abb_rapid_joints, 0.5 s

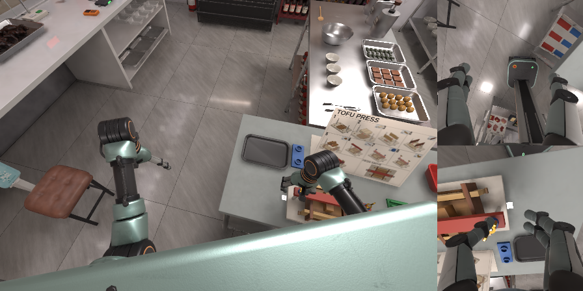R joints -21 29 113 27 -89 -51, 312 -350 953, 0 0 -100, 48 88 0, 50, tips 0 -36 146, 12 31 146, -12 31 147. L joints 9 -10 106 -10 -115 87, 446 194 1056, 0 0 -100, 0 -100 0, 126, tips 0 75 145, 12 -74 147, -12 -74 147. Torso joints 942. Base. Camera 118 -13 1689, 52 -9 -85, -17 -99 0
T_ROB_R: MoveAbsJ [-20.7,29.0,112.6,26.7,-89.2,-50.8], vmax, fine, tool0;
T_ROB_R: g_MoveTo 49.6;
T_ROB_R: Set_thumb [0.0,-35.6,146.2];
T_ROB_R: Set_index [11.5,31.4,146.4];
T_ROB_R: Set_middle [-11.5,30.7,146.8];
T_ROB_L: MoveAbsJ [8.9,-9.5,106.5,-10.4,-115.2,87.0], vmax, fine, tool0;
T_ROB_L: g_MoveTo 126.1;
T_ROB_L: Set_thumb [0.0,75.1,145.4];
T_ROB_L: Set_index [11.5,-74.1,146.5];
T_ROB_L: Set_middle [-11.5,-74.1,146.5];
Set_torso [941.8];
Set_base [0.0,0.0,0.0];

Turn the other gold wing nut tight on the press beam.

T_ROB_R: MoveAbsJ [-19.0,34.2,108.8,32.1,-86.8,-69.8], vmax, fine, tool0;
T_ROB_R: g_MoveTo 45.8;
T_ROB_R: Set_thumb [0.0,-32.3,145.7];
T_ROB_R: Set_index [11.5,31.8,146.4];
T_ROB_R: Set_middle [-11.5,30.5,146.9];
T_ROB_L: MoveAbsJ [8.7,-9.7,106.8,-10.7,-115.2,86.9], vmax, fine, tool0;
Set_base [0.1,0.2,0.0];
